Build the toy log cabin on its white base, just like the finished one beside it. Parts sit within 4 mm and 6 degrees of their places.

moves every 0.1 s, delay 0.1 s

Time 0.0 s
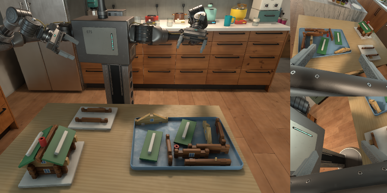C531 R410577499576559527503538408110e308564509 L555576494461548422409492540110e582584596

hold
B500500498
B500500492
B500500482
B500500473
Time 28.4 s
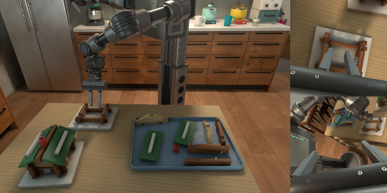C531 R420531556559559445419538455110e382523650 L441638458496591458400499508030e485538457

L559501488e538496466
L559500487502501499500e540494468
L559500487
L559500487
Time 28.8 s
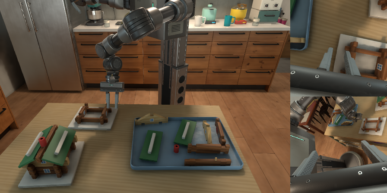C531 R420532557559559445419538455110e382523650 L463638453496592460400500509030e500536445

L559500488501500500500
L558500488502500500500
L558500488502501499500
L558501488
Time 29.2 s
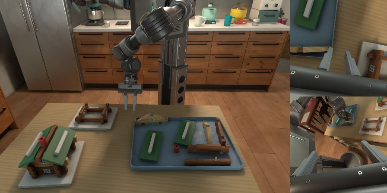C531 R420532557559559445419538455110e382523650 L486638448496592462400499510030e520536435

L557500488501501500500
L557500488
L558500488502500500500e580504492
L559501488502501499500e587509500
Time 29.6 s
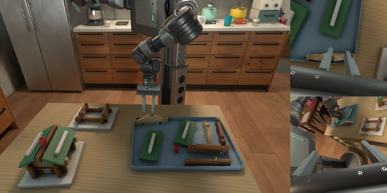C531 R420532557559559445419538455110e382523650 L508638444495593463401500511030e547537430

L558500488e591508507
L558500487
L558499487501500500500
L558500488
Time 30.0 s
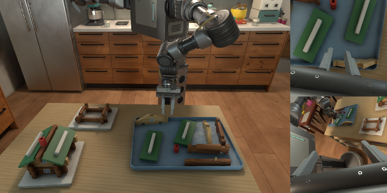C531 R420531556559559445419538455110e382523650 L531638439496594465401500512030e581538435

L558499488501501500500
L558500488501501500500
L557500488501501500500
L557501488502501500500e557490545
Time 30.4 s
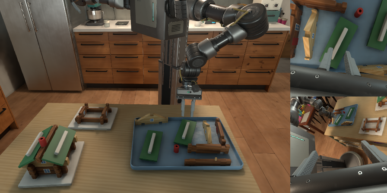C531 R420532557559559445419538455110e382523650 L553638435496594467401500512030e610534450

L557501488e550492546
L555502487501501500500e541494542
L554503488501501500500
L543506489
